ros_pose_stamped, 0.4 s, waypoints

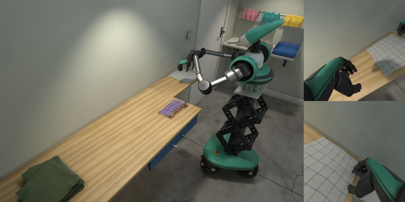R 650 -204 914, 0 9 -100, 100 -2 0, 36, tips 15 21 124, 21 73 125, 4 72 125, -12 73 121, -27 75 109. L 545 140 1044, -2 -8 -100, -100 3 1, 37, tips 15 -21 125, 21 -72 125, 4 -73 125, -13 -73 122, -28 -75 109. Base. Camera -305 1789 1924, 49 -67 -56, -80 -60 1
right_pose: {position: {x: 0.6502, y: -0.2041, z: 0.9142}, orientation: {x: -0.713, y: -0.699, z: -0.029, w: 0.031}}
right_gripper: {position: 0.0365}
right_thumb: {thumb_x: 0.0151, thumb_y: 0.0210, thumb_z: 0.1243}
right_index: {index_x: 0.0205, index_y: 0.0725, index_z: 0.1253}
right_middle: {middle_x: 0.0042, middle_y: 0.0724, middle_z: 0.1253}
right_ring: {ring_x: -0.0124, ring_y: 0.0732, ring_z: 0.1213}
right_little: {little_x: -0.0271, little_y: 0.0748, little_z: 0.1093}
left_pose: {position: {x: 0.5451, y: 0.1399, z: 1.0439}, orientation: {x: 0.695, y: -0.718, z: 0.025, w: 0.035}}
left_gripper: {position: 0.0365}
left_thumb: {thumb_x: 0.0151, thumb_y: -0.0210, thumb_z: 0.1246}
left_index: {index_x: 0.0211, index_y: -0.0722, index_z: 0.1253}
left_middle: {middle_x: 0.0041, middle_y: -0.0728, middle_z: 0.1250}
left_ring: {ring_x: -0.0125, ring_y: -0.0732, ring_z: 0.1215}
left_little: {little_x: -0.0280, little_y: -0.0748, little_z: 0.1090}
base: {forward: 0.0000, left: 0.0000, turn_left: 0.000}

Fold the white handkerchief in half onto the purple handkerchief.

right_pose: {position: {x: 0.6501, y: -0.2038, z: 0.9143}, orientation: {x: -0.713, y: -0.700, z: -0.029, w: 0.032}}
right_gripper: {position: 0.0364}
right_thumb: {thumb_x: 0.0151, thumb_y: 0.0211, thumb_z: 0.1242}
right_index: {index_x: 0.0205, index_y: 0.0720, index_z: 0.1255}
right_middle: {middle_x: 0.0044, middle_y: 0.0724, middle_z: 0.1250}
right_ring: {ring_x: -0.0124, ring_y: 0.0726, ring_z: 0.1213}
right_little: {little_x: -0.0270, little_y: 0.0750, little_z: 0.1093}
left_pose: {position: {x: 0.6307, y: 0.0352, z: 0.9620}, orientation: {x: 0.667, y: -0.744, z: 0.023, w: 0.032}}
left_gripper: {position: 0.0368}
left_thumb: {thumb_x: 0.0150, thumb_y: -0.0211, thumb_z: 0.1246}
left_ring: {ring_x: -0.0127, ring_y: -0.0729, ring_z: 0.1220}
left_little: {little_x: -0.0284, little_y: -0.0741, little_z: 0.1095}
base: {forward: 0.0000, left: -0.0001, turn_left: 0.000}
